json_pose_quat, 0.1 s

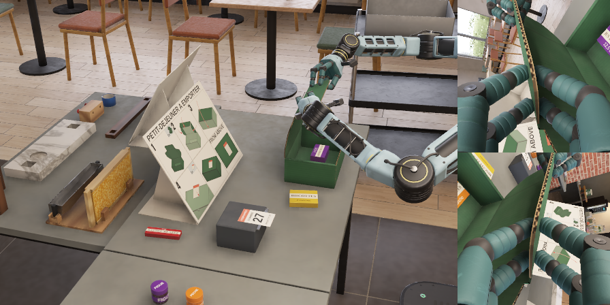R 570 -112 252, 29 90 -33, 41 19 89, 0, tips 19 -3 130, 19 11 131, -19 7 130, -19 -8 130. L 571 67 253, 29 -90 -32, -39 20 -90, 0, tips 19 4 129, 19 -11 131, -19 -6 129, -19 9 131. Base. Camera 287 1698 1018, 27 -83 -49, -95 -30 -2
{"right": {"position": [0.570, -0.112, 0.252], "rotation": [0.006, -0.259, -0.772, -0.580], "gripper": 0.000, "thumb": [0.019, -0.003, 0.130], "index": [0.019, 0.011, 0.131], "middle": [-0.019, 0.007, 0.130], "ring": [-0.019, -0.008, 0.130]}, "left": {"position": [0.571, 0.067, 0.253], "rotation": [0.004, 0.251, -0.774, 0.582], "gripper": 0.000, "thumb": [0.019, 0.004, 0.129], "index": [0.019, -0.011, 0.131], "middle": [-0.019, -0.006, 0.129], "ring": [-0.019, 0.009, 0.131]}, "base": [0.000, 0.000, 0.000]}

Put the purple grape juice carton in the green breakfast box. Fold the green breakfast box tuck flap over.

{"right": {"position": [0.579, -0.112, 0.266], "rotation": [0.102, -0.346, -0.725, -0.587], "thumb": [0.019, 0.004, 0.126], "index": [0.019, -0.001, 0.125], "middle": [-0.019, -0.007, 0.124], "ring": [-0.019, 0.004, 0.125]}, "left": {"position": [0.580, 0.067, 0.266], "rotation": [0.104, 0.342, -0.728, 0.585], "thumb": [0.019, -0.005, 0.125], "index": [0.019, 0.004, 0.125], "middle": [-0.019, 0.009, 0.122], "ring": [-0.019, -0.004, 0.125]}}
